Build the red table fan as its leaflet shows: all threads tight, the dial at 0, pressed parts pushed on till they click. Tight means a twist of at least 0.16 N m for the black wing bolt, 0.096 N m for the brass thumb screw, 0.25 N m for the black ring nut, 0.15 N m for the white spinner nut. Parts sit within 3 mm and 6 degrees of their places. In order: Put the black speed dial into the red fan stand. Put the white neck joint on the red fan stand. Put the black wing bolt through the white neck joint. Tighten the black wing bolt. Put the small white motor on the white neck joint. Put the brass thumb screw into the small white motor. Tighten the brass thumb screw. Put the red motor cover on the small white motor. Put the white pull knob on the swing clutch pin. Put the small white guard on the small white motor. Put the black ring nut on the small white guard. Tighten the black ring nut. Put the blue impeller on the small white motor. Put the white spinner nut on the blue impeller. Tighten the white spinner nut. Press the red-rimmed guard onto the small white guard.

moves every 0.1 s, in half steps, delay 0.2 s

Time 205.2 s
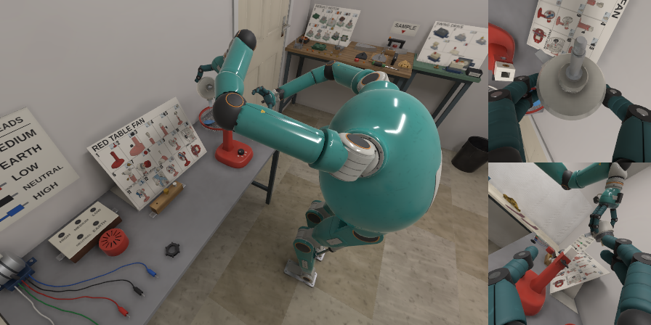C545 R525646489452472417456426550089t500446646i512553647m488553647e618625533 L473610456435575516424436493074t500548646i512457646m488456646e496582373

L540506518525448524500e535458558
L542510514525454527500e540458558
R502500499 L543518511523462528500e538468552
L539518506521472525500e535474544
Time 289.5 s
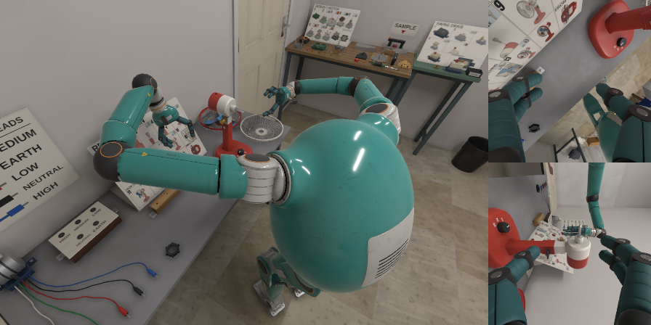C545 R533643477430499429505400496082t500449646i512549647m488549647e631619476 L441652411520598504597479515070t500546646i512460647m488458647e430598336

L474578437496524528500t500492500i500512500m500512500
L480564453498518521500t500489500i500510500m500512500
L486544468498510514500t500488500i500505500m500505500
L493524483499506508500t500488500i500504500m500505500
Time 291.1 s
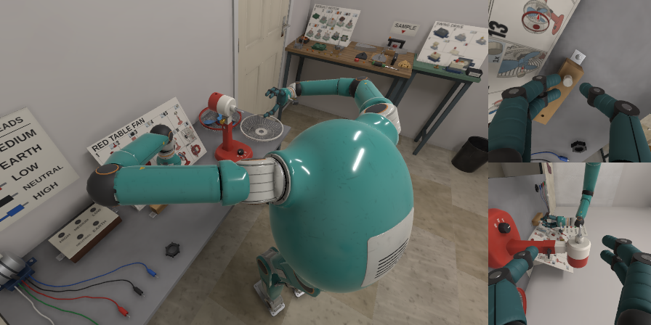C545 R532643477430499429505400496089t500446646i512553647m488553647e631619476 L435686398500600499600500497027t500523645i512479647m488479647e430605327

L500514500
hold
hold
Lt500496500i500504500m500503500
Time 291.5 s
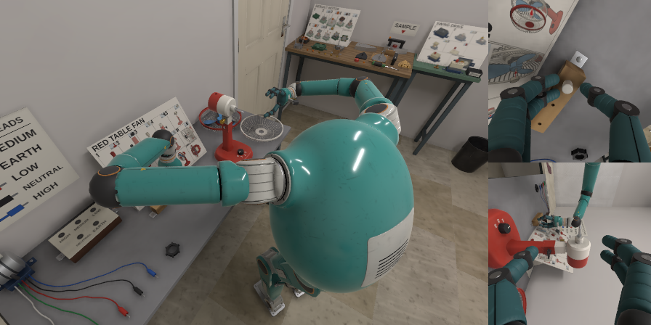C545 R533643477430499429505400496089t500446646i512553647m488553647e631619476 L435689397499600499600501497028t500523645i512478647m488479646e430606328

Lt500495500i500505500m500504500
Lt500495500i500505500
Lt500495500i500500499m500504501
Lt500499500m500504501
Li500500499m500504500
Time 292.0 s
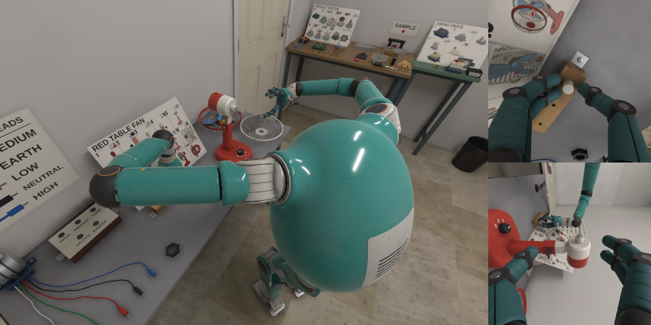C545 R533643477430499429505400496089t500446646i512553647m488553647e631619476 L435689398499600499600501497021t500519646i512480647m488482647e430606328

Lt500500499m500506500
Li500499501
Lm500505500
Lm500505500
Lm500506500
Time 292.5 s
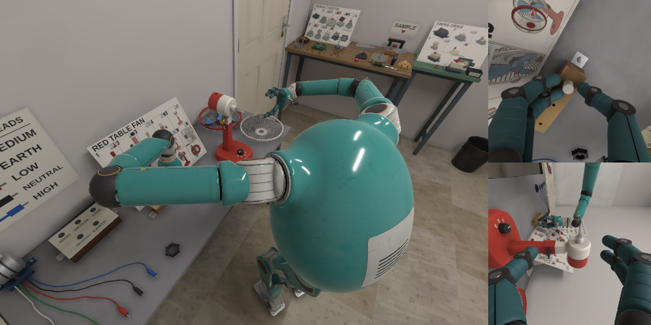C545 R533643477430499429505400496089t500446646i512553647m488553647e631619476 L435689398499600499600501497020t500519645i512479647m488485647e430606328

hold
Lm500505500
Lm500506500
hold
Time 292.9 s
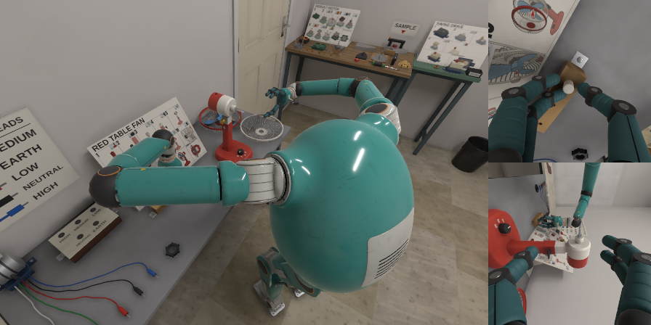C545 R533643477430499429505400496089t500446646i512553647m488553647e631619476 L435689398499600499600501497018t500519645i512479647m488490647e430606328

Lt500495498i500505498m500504498
Lt500485495i500513496m500510495
Lt500477490i500519493m500517491
L503500500t500478489i500518493m500517491
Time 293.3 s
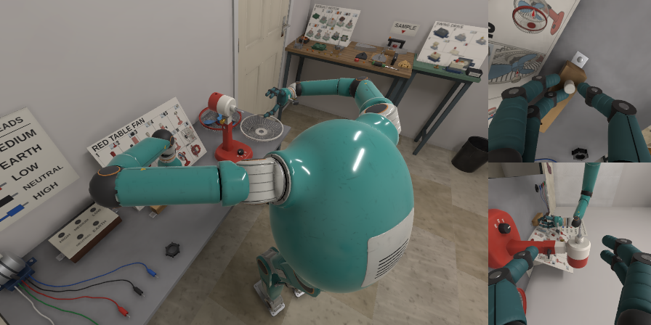C545 R533643477430499429505400496089t500446646i512553647m488553647e631619476 L435689397499600499600501497013t500517644i512481646m488493646e430607328

L500486500t500487494i500513496m500509496
L498470501t500490496i500512496m500506498
L500450500e503472498
L500442500
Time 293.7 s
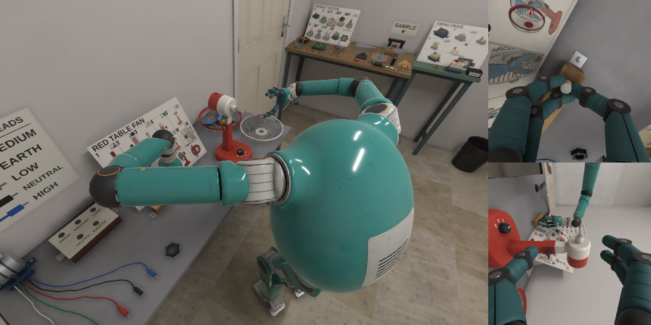C545 R533643477430499429505400496089t500446646i512553647m488553647e631619476 L435687397500600499600500497000t500509642i512486645m488502642e430605327

L500462500
L502490499t500488495i500513495m500507497
hold
hold
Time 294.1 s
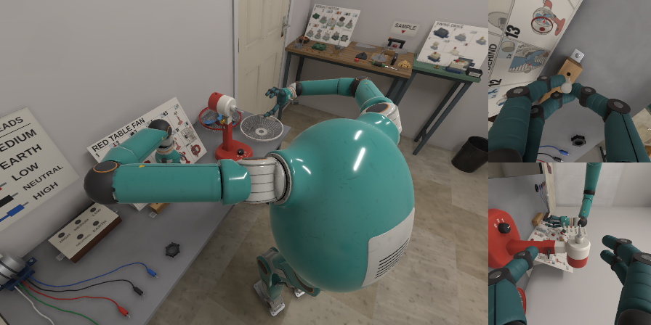C545 R533643477430499429505400496089t500446646i512553647m488553647e631619476 L436678397500600499600500497000t500509643i512486645m488502643e431601326

L517454530500506500500i500514495
L534406560503512500500t500488494
L543390572503516500500t500485493i500516494m500509495
L546394573502516499500t500483491i500518493m500511494
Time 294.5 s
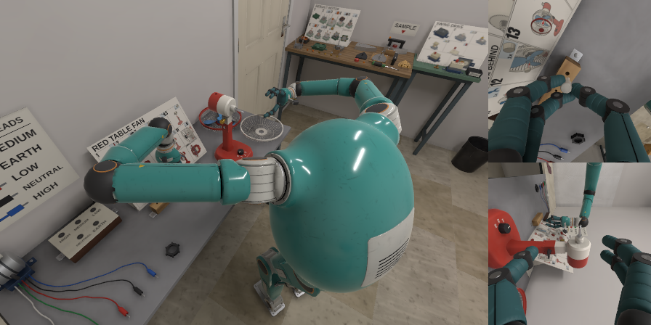C545 R533643476430499429505400496089t500446646i512553647m488553647e631619476 L438671402499600500600501494000t500509643i512486645m488502643e430600330

L546396576503518500500t500481489i500520491m500513493
L547400577503518500500t500484491i500518492m500511494e507478584
L548402579503518500500t500488494i500515494m500507497e514476594
L550404582504518499500e521476596
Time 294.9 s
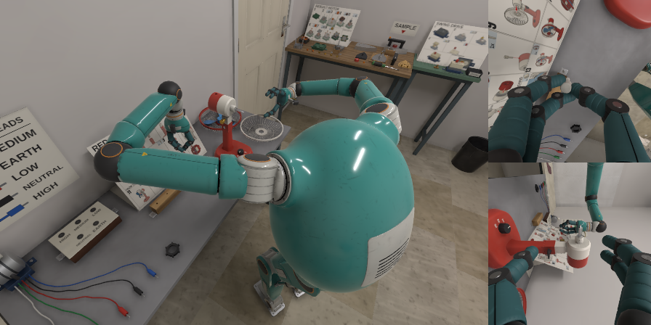C545 R533643477430499429505400496089t500446646i512553647m488553647e631619476 L449645420499600502598501479000t500509643i512487646m488504643e431597347

L552410584504520499500e531464596
L551412586503520500500e542446591
L554414590503522500500e555428589
L556422590506522501500e562430581
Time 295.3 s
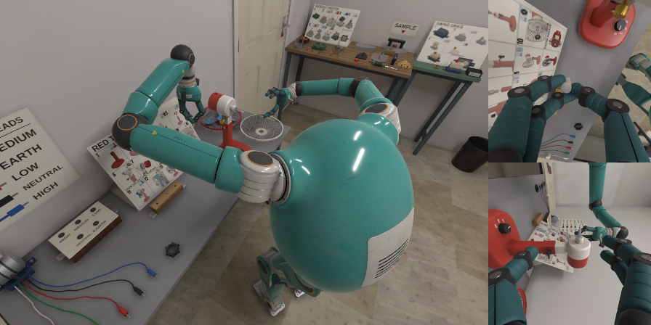C545 R533643477430499429505400496089t500446646i512553647m488553647e631619476 L459626436500600505594502466000t500509643i512486646m488503644e438589368

L554430587506520501500e567444577
L546440580506518501500t500485493i500517493m500509495
L539458566504516502500t500483491i500519491m500511493
L530470547504512502500t500480489i500521490m500513492
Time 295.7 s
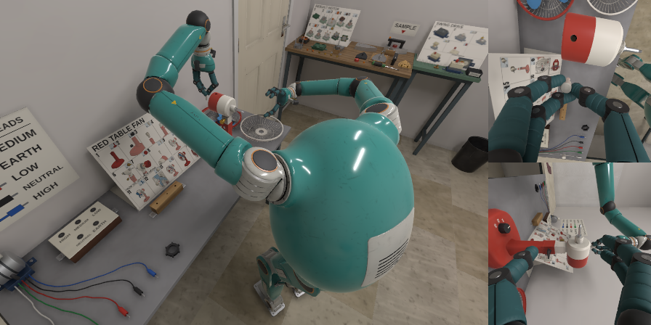C545 R533643477430499429505400496089t500446646i512553647m488553647e631620476 L471610456501600507588503452000t500509643i512486646m488503644e453576386

L519486529503506500500t500483491i500519492m500511494
L508494514t500488495i500515494m500507497
L502498506
Lt500487494i500516493m500507496
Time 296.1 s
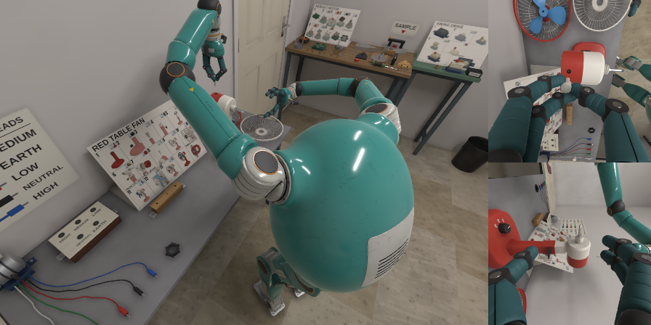C545 R533643477430499429505400496089t500446646i512553647m488553647e631619476 L477604465501600509584504446000t500509643i512487646m488504643e460574393

hold
L499500498500502500500
hold
L500502500500500500500
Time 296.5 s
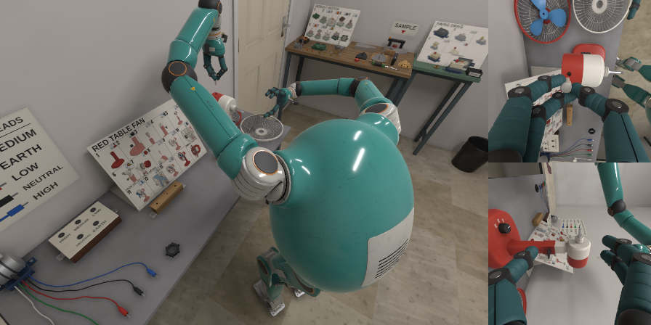C545 R533643477430499429505400496089t500446646i512553647m488553647e631619476 L477604465501600509584504445000t500509644i512487646m488504644e460574393

L500504500
L500514500502500499500
L500528500
L500534500503500498500
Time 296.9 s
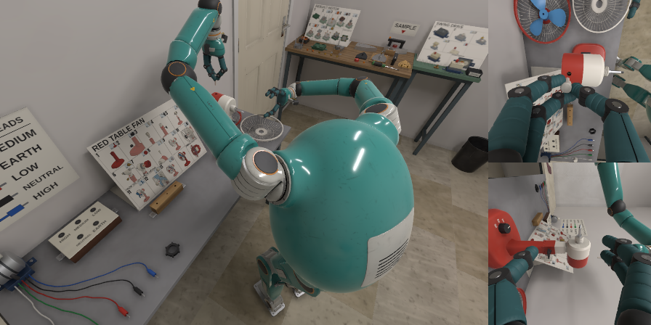C545 R533643477430499429505400496089t500446646i512553647m488553647e631619476 L477604465501600509583504445000t500509644i512487646m488504644e460575392

L499530498
L499518498
hold
hold
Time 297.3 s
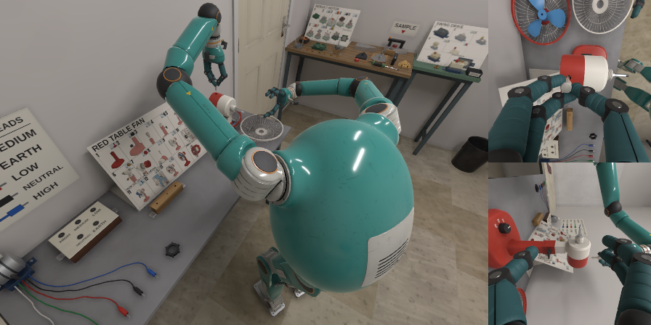C545 R533643477430499429505400496089t500446646i512553647m488553647e631619476 L477611465502599511583504445000t500509644i512487646m488504644e456578391

L500506500502500499500
L500512497
L498512497
L499508498
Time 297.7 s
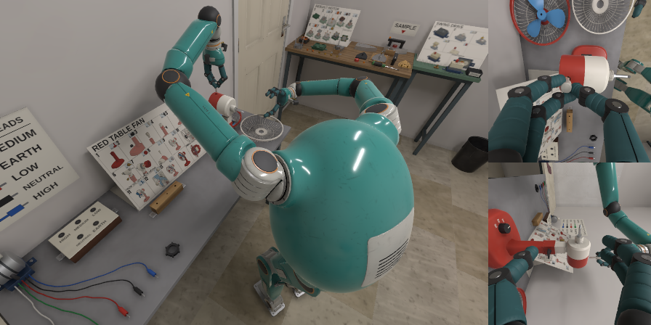C545 R533643477430499429505400496089t500446646i512553647m488553647e631619476 L477613465503599512583504445000t500509644i512487646m488504644e455579390

L500508500
L500510500
hold
hold
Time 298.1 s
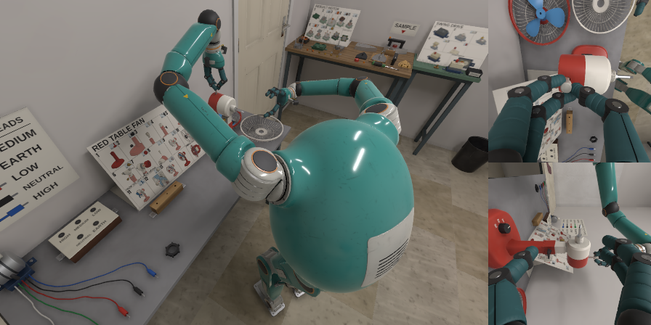C545 R533643477430499429505400496089t500446646i512553647m488553647e631619476 L477615465503599512583504445000t500509644i512487646m488504644e455580390

hold
L501504502498500501500
L501510502
L500510500498500501500
L498506501
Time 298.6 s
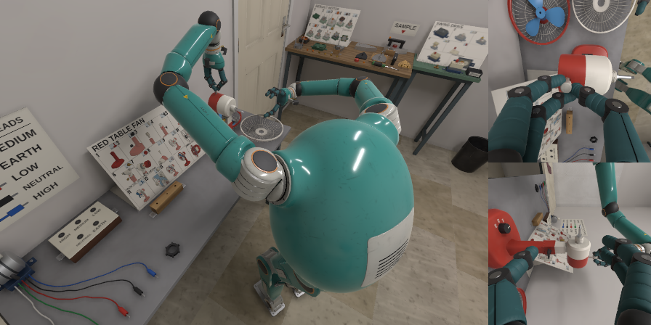C545 R533643477430499429505400496089t500446646i512553647m488553647e631619476 L477616465502599511583504445000t500509644i512487646m488504644e455580390

L498504501
hold
L499502498
hold
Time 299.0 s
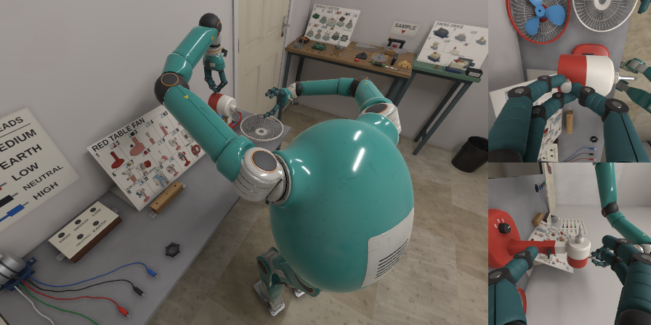C545 R533643477430499429505400496089t500446646i512553647m488553647e631619476 L477617465502599511583504445000t500509644i512487646m488504644e455581391

hold
L502500499
hold
L503502500
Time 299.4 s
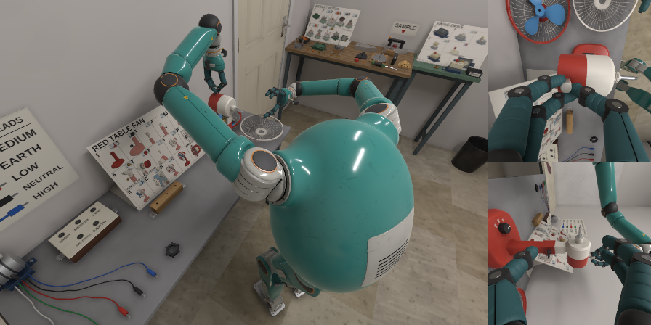C545 R533643477430499429505400496089t500446646i512553647m488553647e631619476 L477617465502599511584504445000t500509644i512487646m488504644e454581390

L501502502
L498504501
hold
L500502500
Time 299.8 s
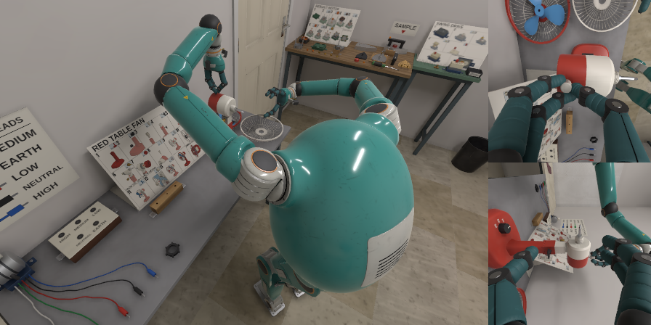C545 R533643477430499429505400496089t500446646i512553647m488553647e631619476 L477618465502599511584504445000t500509644i512487646m488504644e454581390

L500502500
hold
L500500500
hold
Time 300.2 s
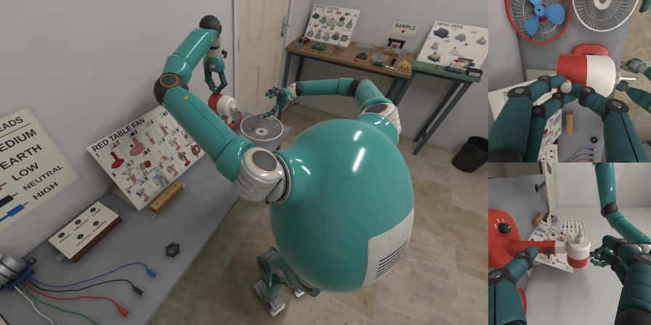C545 R533643477430499429505400496089t500446646i512553647m488553647e631619476 L477618465502599511584504445000t500509644i512487646m488504644e454581390

L500500500
L498504501499500498500
L495508504498500497500
L494510505496500495500
L495514504496500495500t500486493i500518492m500508495
L494514502496500495500t500484491i500520491m500510494
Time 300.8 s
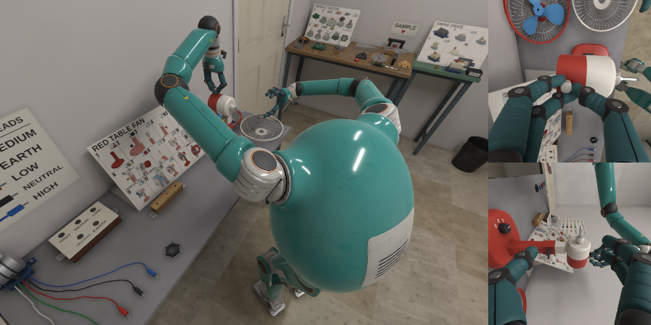C545 R533643477430499429505400496089t500446646i512553647m488553647e631619476 L476619465504599509584502445000t500509644i512487646m488504644e455582391

L494516502496500495500t500481490i500521490m500512493
L495518504496500495500i500522490m500513493
L495518504495500496500t500481490
Lm500512493
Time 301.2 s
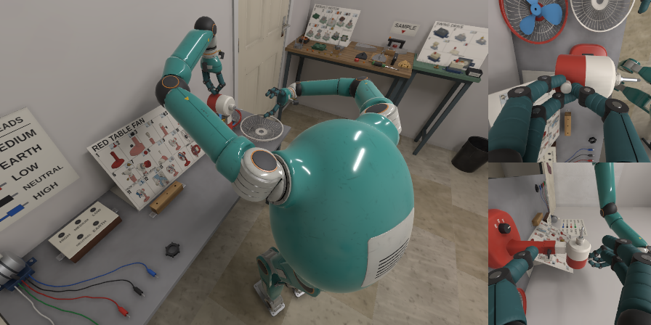C545 R533643476430499429505400496089t500446646i512553647m488553647e631619476 L475620466508599508584498445000t500509643i512487645m488505643e455583392

hold
L503510498500500503500
L508504494503500508500
L510498493504500509500
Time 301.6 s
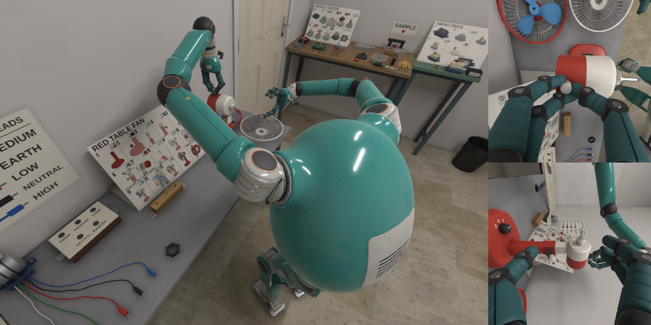C545 R533643476430499429505400496089t500446646i512553647m488553647e631619476 L475620466508599507584498445000t500508643i512487645m488505643e455583392

L510494493504500509500
L506494495
L502494499t500486493i500518492m500508495
L500494500t500488494i500517493m500506496
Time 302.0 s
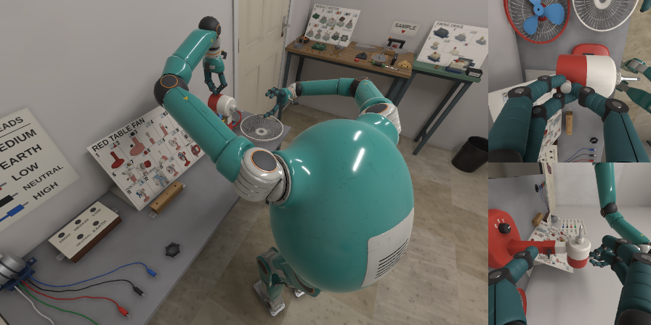C545 R533643477430499429505400496089t500446646i512553647m488553647e631619476 L477619465502599511584504445000t500509643i512487646m488505643e454582390

L500492500t500486494m500507496
Lt500484491i500519491m500509494
Lt500481490i500521490m500511493
Lt500479488i500522489m500512492
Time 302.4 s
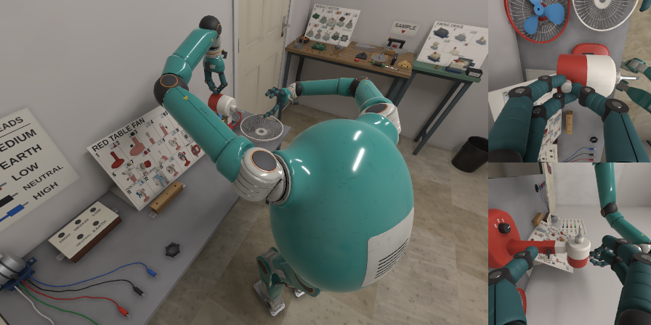C545 R533643477430499429505400496089t500446646i512553647m488553647e631619476 L477618465502599510584504445000t500510644i512487646m488505643e454582390

Lt500479489m500512493
L500496500
L500500500
L500504500
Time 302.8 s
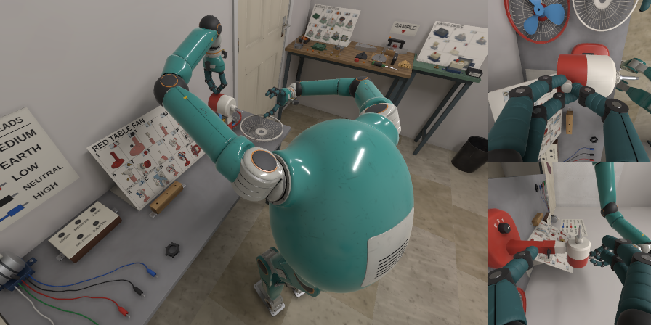C545 R533643477430499429505400496089t500446646i512553647m488553647e631619476 L477618465502599510584504445000t500509644i512487646m488505643e454582390

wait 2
Lt500486493i500516493m500508496
Lt500495498i500506498m500503499
Lt500501500i500499500m500499500
Lt500502500i500498500m500498500
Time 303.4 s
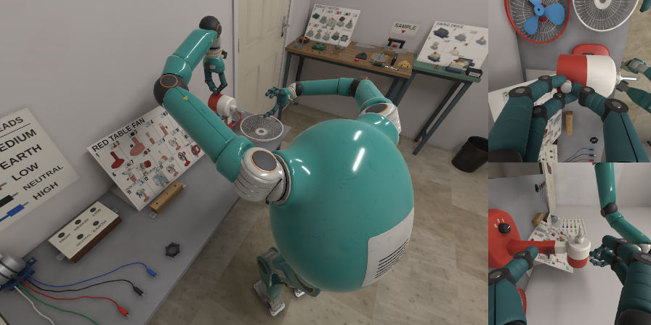C545 R533643477430499429505400496089t500446646i512553647m488553647e631619476 L477618465502599511584504445000t500510644i512486647m488504644e454582390

Lt500503500i500497500m500497500
Lt500504500i500497500m500496500
Lt500511501i500489500m500479502
Li500488499m500474502
Li500489499m500472502
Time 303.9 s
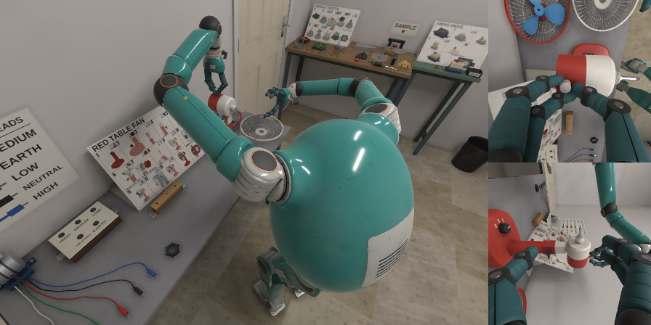C545 R533643477430499429505400496089t500446646i512553647m488553647e631619476 L477619465502599510584504445004t500513644i512482647m488502643e454582390

Li500494499m500475502
Lt500502500i500499500m500486501
Lt500501500i500505500m500500501
Li500508500m500507500
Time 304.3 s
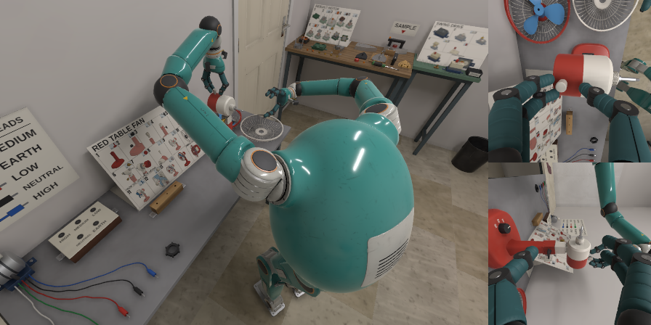C545 R533643477430499429505400496089t500446646i512553647m488553647e631619476 L477619465502599510584504445034t500522645i512470646m488472646e454582390

Lm500508500
Lm500505500
R504504505502502496500t500506500i500497500m500496500 L500494500
R525526534515508477500t500513500i500489500m500489500 L498468494502496496500
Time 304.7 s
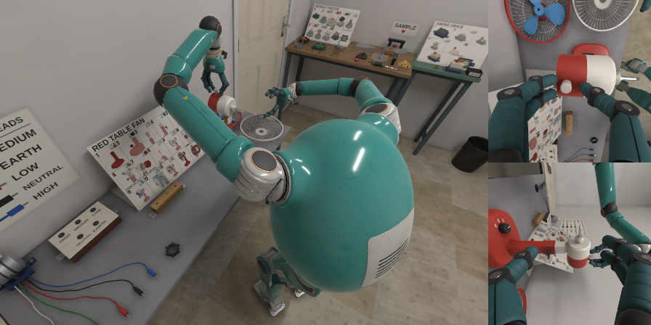C545 R533643477430499429505400496089t500446646i512553647m488553647e631619476 L477619465502599510584504445029t500523645i512477646m488477646e454582390

R549548566531512455500i500489500m500488500 L497440485503490490500t500505500i500495500m500495500
R560554578540514446500i500489500m500488500 L494434475505478479500t500514500i500487500m500487500
R560558578540516443500i500488500m500488500 L491446467507468470500t500521500i500479500m500479500
R558560579540518443500t500503500i500488500m500488500 L486464461509460461500t500526500i500474500m500474500e454502437
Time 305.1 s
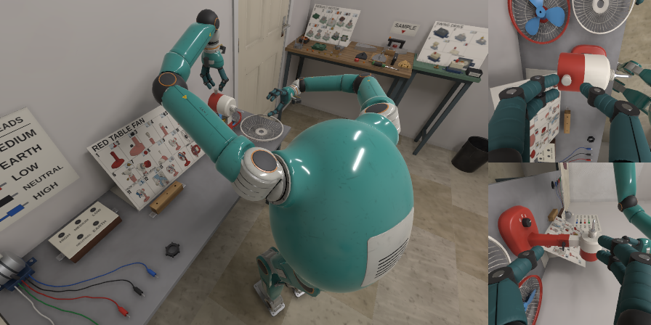C545 R540651486428526436481404481068t500457646i512544647m488543647e635610476 L477610462507599512587500450033t500525645i512476646m488475646e453578387

R557560577540516443500t500505500i500490500m500495500 L485480456511454455500
R554558574539516444500t500511500m500495500 L487496455512452452500i500488500
R549558570535514447500t500504499i500497499m500496499 L487512455510452450500
R542546561531512455500t500513497i500489497m500487497 L487524455512452452500
